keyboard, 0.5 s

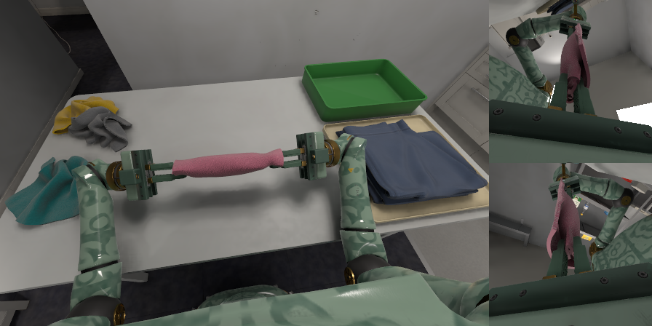R 71 368 254, -96 -13 -24, 11 62 -77, 11. L -147 371 228, 99 -13 2, -10 -64 76, 11. Base. Head -8 56. Camera 505, 0 83 56, 100 0 0

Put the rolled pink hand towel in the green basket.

R> a1 f10 w4 i18 j1 x5 L> a1 f10 w5 i18 e1 j3 x5
